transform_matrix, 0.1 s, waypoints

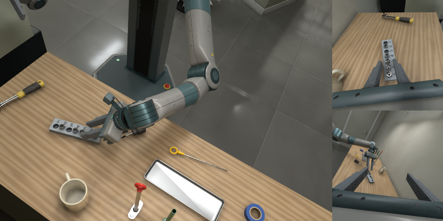R 625 -151 275, 43 90 -7, 83 -36 43, 128. L 715 245 55, 20 -66 -72, -96 -29 0, 36. Camera 1041 601 876, -55 -18 -82, -49 86 15
right matrix: -0.361 0.830 0.425 0.625 0.242 -0.357 0.902 -0.151 0.901 0.429 -0.072 0.275; gripper: 0.128
left matrix: 0.210 -0.957 0.202 0.715 -0.691 -0.291 -0.662 0.245 0.692 -0.001 -0.722 0.055; gripper: 0.036

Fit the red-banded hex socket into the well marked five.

right matrix: -0.362 0.829 0.425 0.625 0.242 -0.357 0.902 -0.151 0.900 0.430 -0.071 0.275
left matrix: 0.217 -0.954 0.208 0.715 -0.683 -0.301 -0.666 0.246 0.698 0.002 -0.716 0.041
